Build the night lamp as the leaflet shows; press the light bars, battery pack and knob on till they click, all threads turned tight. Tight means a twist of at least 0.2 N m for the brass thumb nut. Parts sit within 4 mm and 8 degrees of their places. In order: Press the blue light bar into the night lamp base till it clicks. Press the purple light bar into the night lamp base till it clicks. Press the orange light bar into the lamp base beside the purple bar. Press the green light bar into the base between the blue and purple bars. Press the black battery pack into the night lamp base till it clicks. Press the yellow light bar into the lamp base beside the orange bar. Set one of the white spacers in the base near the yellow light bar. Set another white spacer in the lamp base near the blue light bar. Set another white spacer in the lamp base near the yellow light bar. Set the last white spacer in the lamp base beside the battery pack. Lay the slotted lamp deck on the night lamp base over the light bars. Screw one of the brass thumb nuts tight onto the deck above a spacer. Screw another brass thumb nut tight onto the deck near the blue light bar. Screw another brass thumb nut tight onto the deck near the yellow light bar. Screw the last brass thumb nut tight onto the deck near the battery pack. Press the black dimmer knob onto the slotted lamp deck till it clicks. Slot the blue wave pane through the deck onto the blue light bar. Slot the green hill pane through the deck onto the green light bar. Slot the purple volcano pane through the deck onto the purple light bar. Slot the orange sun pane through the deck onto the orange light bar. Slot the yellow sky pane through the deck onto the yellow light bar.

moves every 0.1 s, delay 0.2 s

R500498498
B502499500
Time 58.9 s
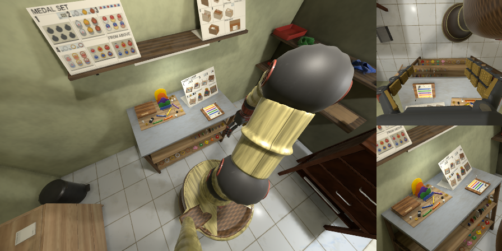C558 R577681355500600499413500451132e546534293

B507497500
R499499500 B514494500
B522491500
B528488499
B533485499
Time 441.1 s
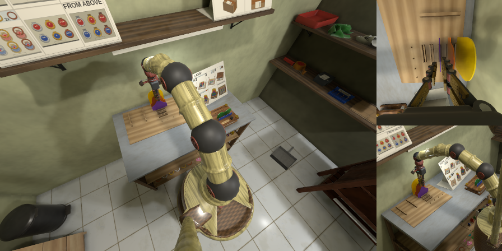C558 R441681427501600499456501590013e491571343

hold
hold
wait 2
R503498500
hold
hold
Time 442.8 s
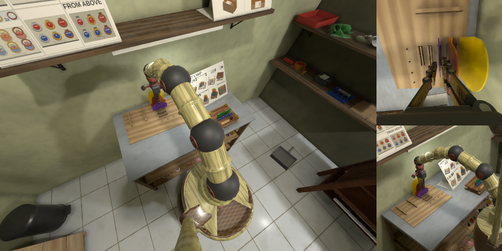C558 R441691427500600500456500590013e490575345

R501498499500500500487
hold
hold
hold
hold
hold
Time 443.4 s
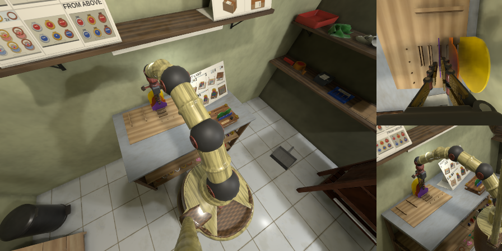C558 R441691427500600500456500590006e489575345

hold
hold
hold
hold
R502496499
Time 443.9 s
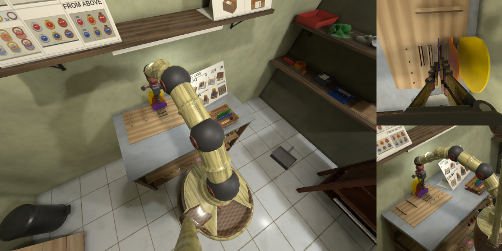C558 R441691427500600500456500590002e489575345

R502494499
R502491499500500500500
R501489499
R501490499
hold
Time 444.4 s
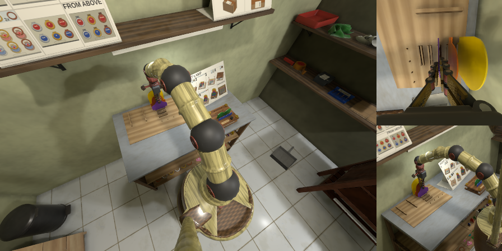C558 R441689427500600500456500590002e490574345

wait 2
R502498500500500500510
R502498499500500500508
hold
R501498499
hold
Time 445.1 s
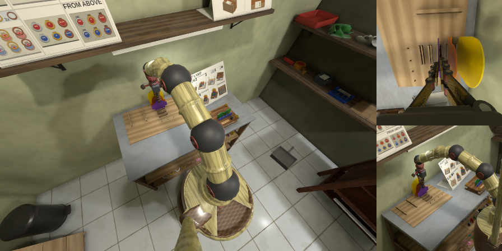C558 R441688427500600500456500590002e490573344

hold
hold
hold
R502501500
R502504500
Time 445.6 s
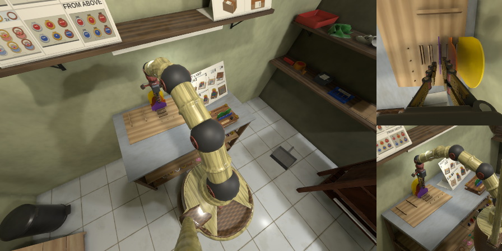C558 R441688427500600500456500590014e490573345

R501507499
R501506499
R501504499
hold
hold
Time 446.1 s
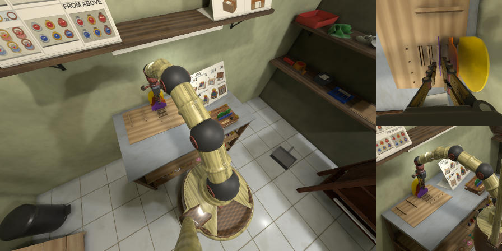C558 R441691427501600500456500590014e490575345

R502498499500500501486
hold
R501498500
hold
hold
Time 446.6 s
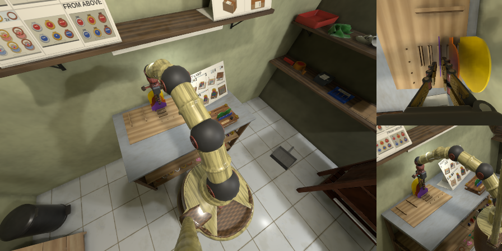C558 R441691427500600500456500590011e490575345

hold
hold
hold
R502498499
R502495499
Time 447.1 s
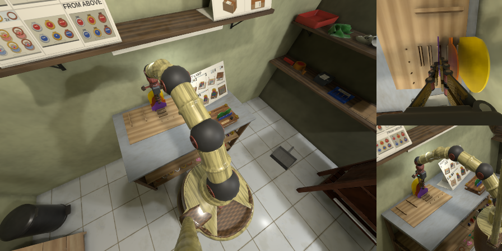C558 R441691427500600500456500590002e490575345

R502492499
R501490499
R501490499
R501492499
hold
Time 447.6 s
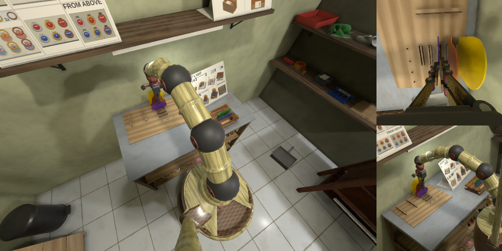C558 R441689427500600500456500590002e490574345

hold
hold
R502499499500500500510
R502498499500500500508
hold
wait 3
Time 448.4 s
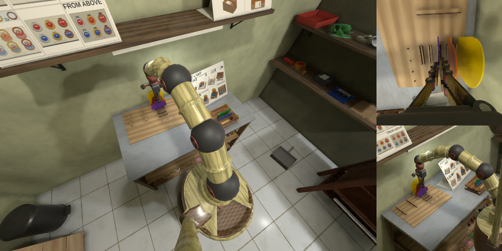C558 R441688427500600500456500590004e490573344

R501499500
hold
R502501500
R502504499
R501506499
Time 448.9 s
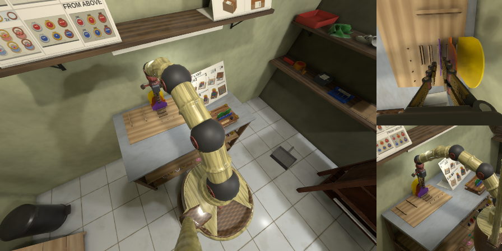C558 R441688427500600500456500590014e490574345

R501506499
R501504500
hold
hold
R502498499500500500486
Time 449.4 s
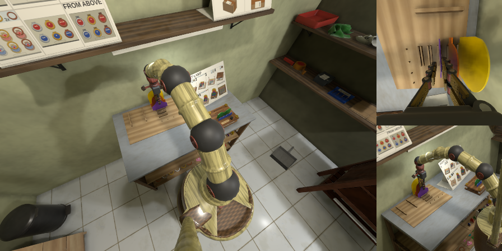C558 R441691427500600500456500590014e490575345

hold
hold
hold
hold
hold
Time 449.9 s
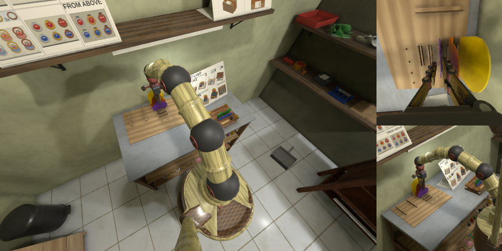C558 R441691427500600500456500590014e490575345

hold
hold
hold
hold
R501497499
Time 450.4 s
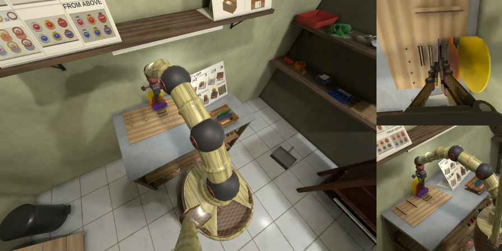C558 R441691427500600500456500590002e490575345

R501495499
R501492499
R502490499
R502490499
R502493499
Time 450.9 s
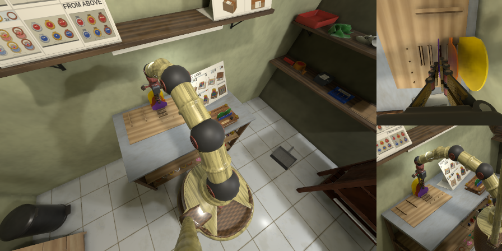C558 R441690427500600500456500590002e490574345

hold
hold
R501490499
R503481499
R512474497
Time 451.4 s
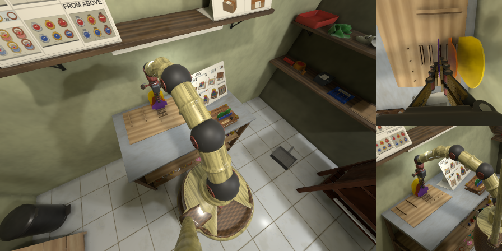C558 R441687427500600500456500590002e490573344

R523473494
R538475490
R550479487
R556485485499499500500
R558490485499499499500
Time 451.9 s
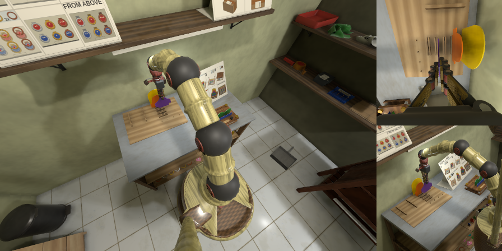C558 R453676424500600500456499590002e497564339

R559495485
R559496485500499499500
R559497485500498499500
R559498484
R559499484
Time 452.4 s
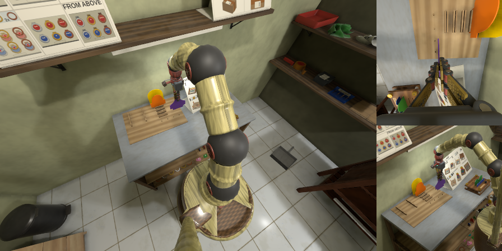C558 R483672416499600501454499589002e513551330

R558499485500499499500
R558498486
R559498487499499499500
R560499489499499499500
R560499491
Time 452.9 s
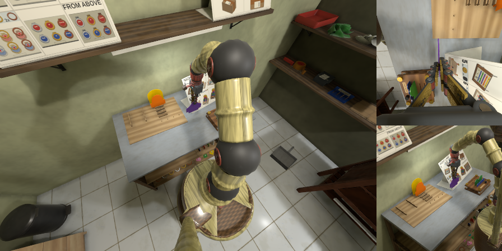C558 R515672409499600500453499588002e526544322

R560499494500499499500
R560498498
R560499502500499498500
R557499505500499498500
R548502505
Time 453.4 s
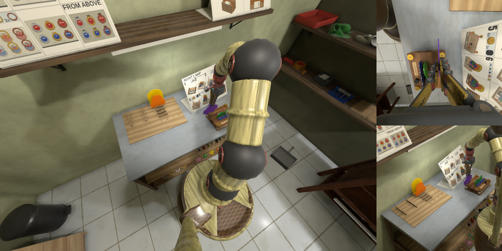C558 R550672406499600500451500587002e540543320

R537505504
R523507502
R511508501
R503507500
R501505500
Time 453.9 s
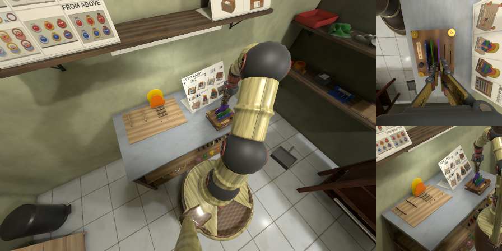C558 R567676408500600500451500587002e547547324

R500502499
hold
hold
hold
hold
R499498499
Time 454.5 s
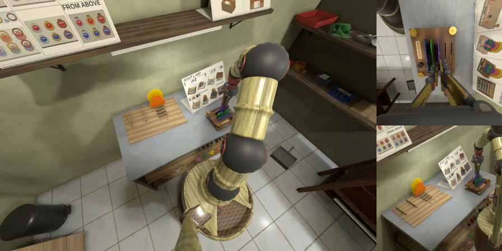C558 R567678408500600500451500587002e547547325

R498498498
R498498498
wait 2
R501496498500500502500
R502494497499500503500
R502496498499500503500
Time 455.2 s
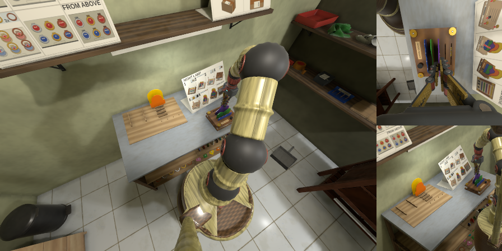C558 R567678408500600500451500587002e547547325

R501500499499500502500
R500503499
R499502499
R499500499
R498501500
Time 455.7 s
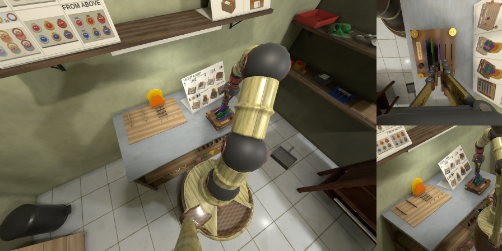C558 R568678408496600498451500587002e549548326

R498501501
R498501502
R498501502
R499502502
R501502500
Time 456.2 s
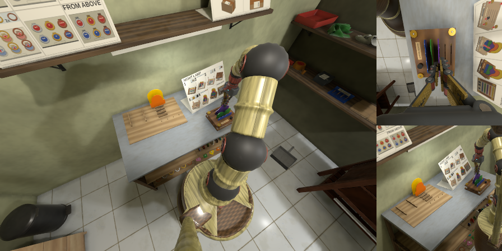C558 R567678409497600498451500587002e549548327

R502500498
R501499496502500499500
R499499496502500497500
R498500496501500497500
R498500497501500498500
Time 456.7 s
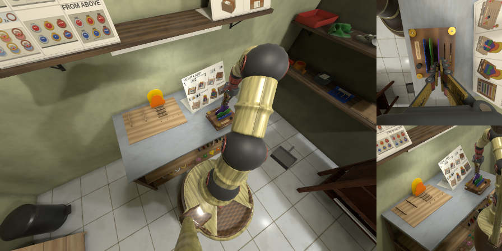C558 R567679409497600499451500587002e548548326

hold
hold
hold
hold
R499502499500500499500
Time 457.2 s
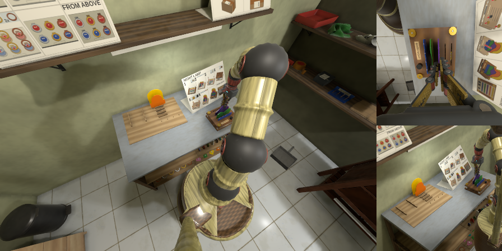C558 R567680408499600500451500587002e548548326

R499505499
R499506499
R500505499
hold
R500499498
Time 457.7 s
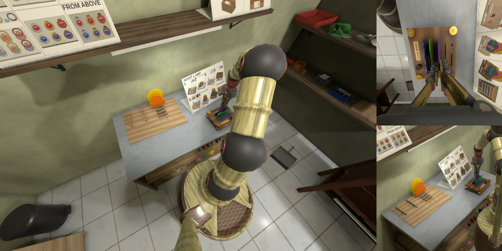C558 R567683408500600500451500587002e548549327

hold
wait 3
R499499499500500500510
R499499499500500500507
hold
hold
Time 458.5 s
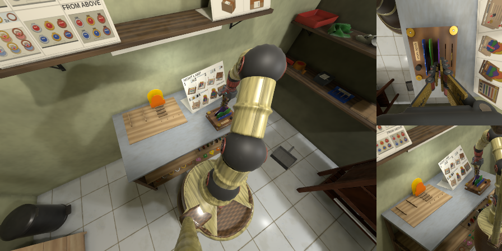C558 R567683408500600500451500587002e548549327

hold
R500497498
R500493498
R500486498
R497478499
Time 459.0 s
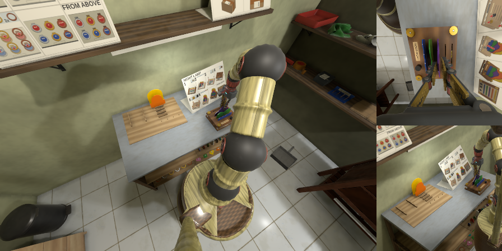C558 R567683408500600500451500587013e548549327

R491472501
R477473504
R459479508
R446487510
R441493511500501500500
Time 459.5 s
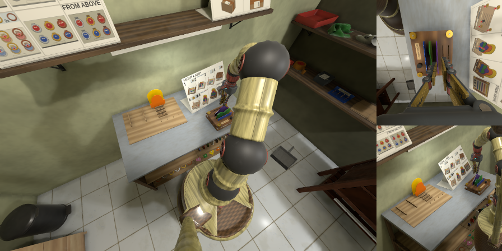C558 R560671410500600500451500587013e542545323

R439497511
R439499511500501501500
R439500511
R439501511500501501500
R439502511
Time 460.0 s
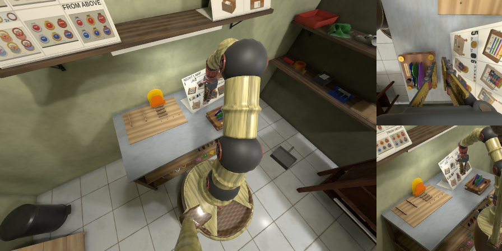C558 R532669416501600500452501588013e533546326

R439501512501501501500
R439501512501501501500
R439501511500501501500
R439501511500501501500
R440501512
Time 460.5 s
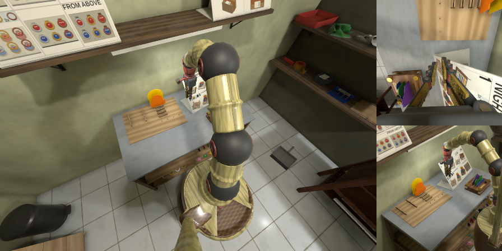C558 R499671423501600500453501588013e520551332

R440501511501501502500
R440501511
R440501512501501501500
R440502512
R445502510500501501500
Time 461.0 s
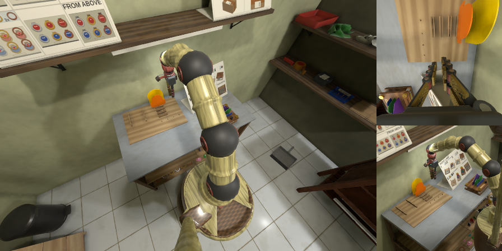C558 R466672429501600500455500589013e504561340

R455501508
R468502506
R481503504
R492504502
R499505500
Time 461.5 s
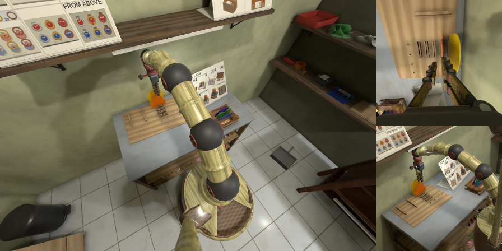C558 R439674434501600499456501590013e490574347

R501504500
hold
hold
hold
hold
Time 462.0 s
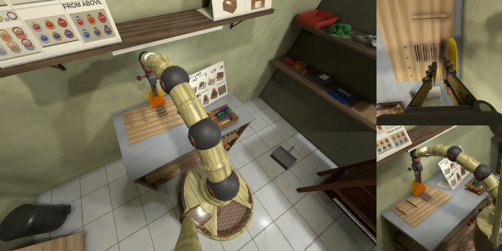C558 R436676435500600500456500590013e488577348

hold
hold
R503498499
R504498499
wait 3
R501505500
R501511500
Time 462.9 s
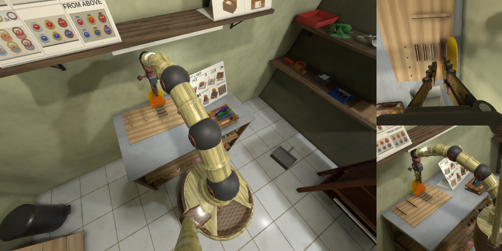C558 R437676435500600500456500590013e489576348

R501516500
R501514500
R501511499
R502507499
R502503499
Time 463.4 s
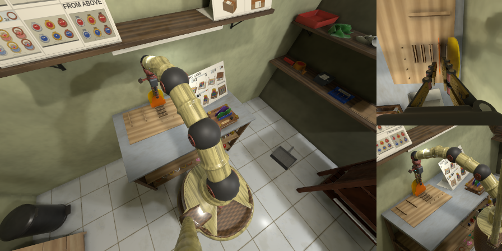C558 R437683435500600500456500590013e488579349

hold
hold
R501498499500500500487
hold
hold
hold
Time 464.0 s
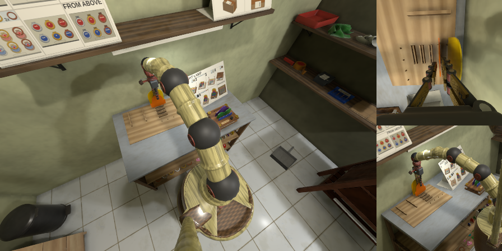C558 R437685435500600500456500590013e488580349

hold
hold
hold
hold
hold
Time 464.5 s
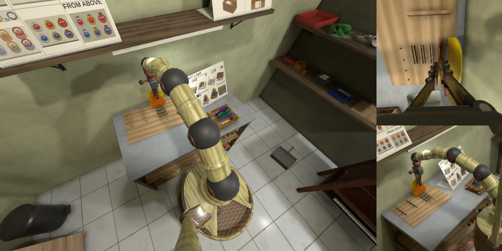C558 R437685435500600500456500590002e488580349

hold
hold
R502495499
R502492499
R502490499
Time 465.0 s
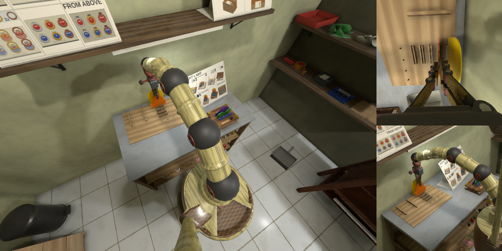C558 R437685435500600500456500590002e488580349

R502490499
R501492499
hold
hold
hold
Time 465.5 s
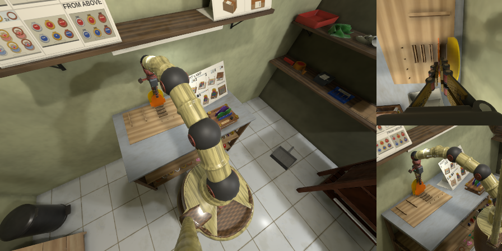C558 R437682435500600500456500590002e488578349

R503491498
R506484496
R517482487
R529488476
R540492468
R547495465
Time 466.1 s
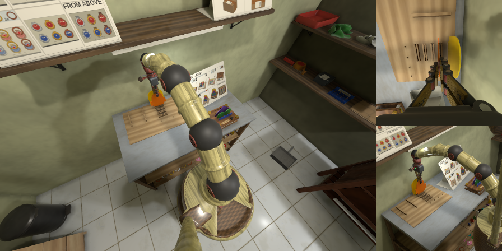C558 R442677431500600500456500590002e493569343

R551496467
R554496471499499499500
R556495478
R558494484499499499500
R560492490499499499500
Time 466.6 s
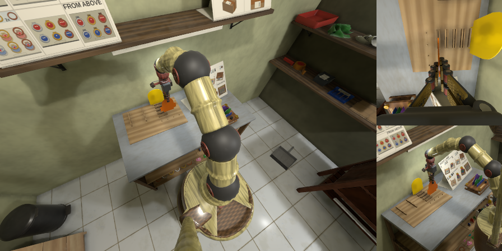C558 R464675416499600501455499589002e505555332

R561490494499499499500
R561490497499499499500
R561490500500499499500
R561489502500499499500
R561489502500499499500
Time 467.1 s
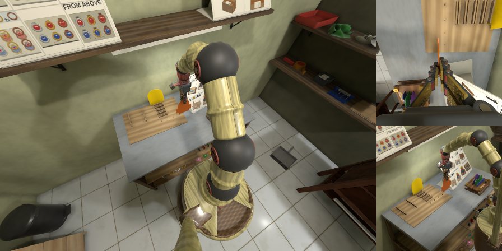C558 R496671411499600500454500589002e520547325

R561489502
R561490502500499499500
R561491503500498499500
R561492503
R561494502
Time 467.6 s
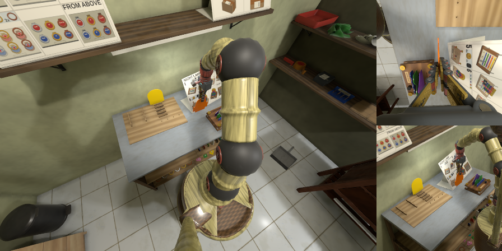C558 R528667412499600500452499588002e532543322

R559497502
R550502501500499498500
R538507501
R523510501
R511510500
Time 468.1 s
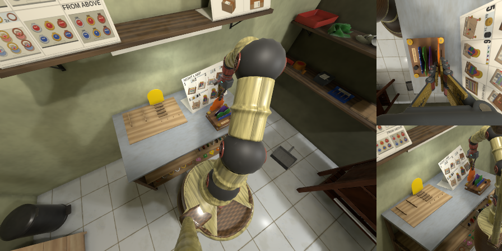C558 R558666413499600500451500587002e543545323

R504509499
R500506499
hold
hold
hold
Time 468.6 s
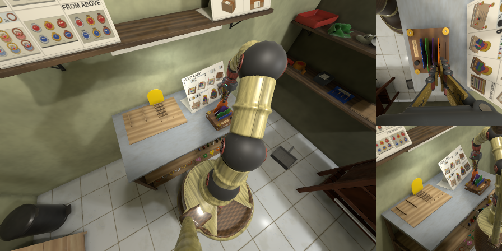C558 R565672413500600500450501587002e546547326

R500498499
hold
R498498499
hold
R499498498
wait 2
